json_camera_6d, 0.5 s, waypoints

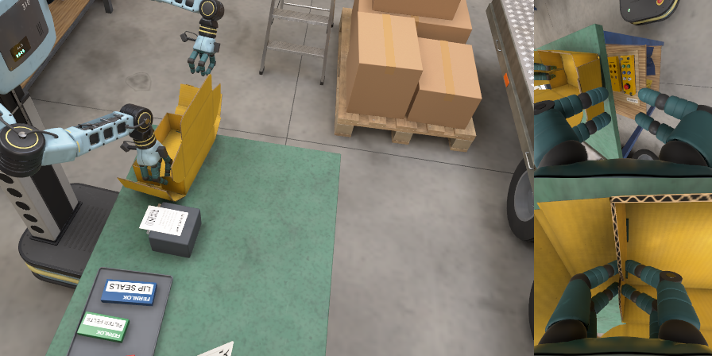R -316 1 1363, 15 73 67, 30 -67 67, 0, tips 19 -5 128, 19 8 127, -19 4 125, -19 -10 130. L -231 -351 1571, -23 93 30, 20 -26 94, 32, tips 19 24 110, 19 -24 111, -19 -23 111, -19 24 111. Base. Camera 1135, 6 -62 -78
{"right": {"position": [-0.316, 0.001, 1.363], "rotation": [-0.942, -0.101, 0.320, 0.301, -0.674, 0.675], "gripper": 0.000, "thumb": [0.019, -0.005, 0.128], "index": [0.019, 0.008, 0.127], "middle": [-0.019, 0.004, 0.125], "ring": [-0.019, -0.010, 0.130]}, "left": {"position": [-0.231, -0.351, 1.571], "rotation": [-0.953, -0.276, 0.128, 0.202, -0.260, 0.944], "gripper": 0.032, "thumb": [0.019, 0.024, 0.110], "index": [0.019, -0.024, 0.111], "middle": [-0.019, -0.023, 0.111], "ring": [-0.019, 0.024, 0.111]}, "base": [0.000, 0.000, 0.000]}

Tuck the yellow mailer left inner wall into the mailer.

{"right": {"position": [-0.316, 0.004, 1.365], "rotation": [-0.942, -0.102, 0.320, 0.302, -0.676, 0.673], "gripper": 0.000, "thumb": [0.019, 0.010, 0.119], "index": [0.019, -0.007, 0.119], "middle": [-0.019, -0.010, 0.117], "ring": [-0.019, 0.005, 0.122]}, "left": {"position": [-0.258, -0.274, 1.533], "rotation": [-0.953, -0.276, 0.126, 0.200, -0.258, 0.945], "gripper": 0.037, "thumb": [0.019, 0.027, 0.111], "index": [0.019, -0.027, 0.111], "middle": [-0.019, -0.026, 0.111], "ring": [-0.019, 0.026, 0.111]}, "base": [0.000, 0.000, 0.000]}
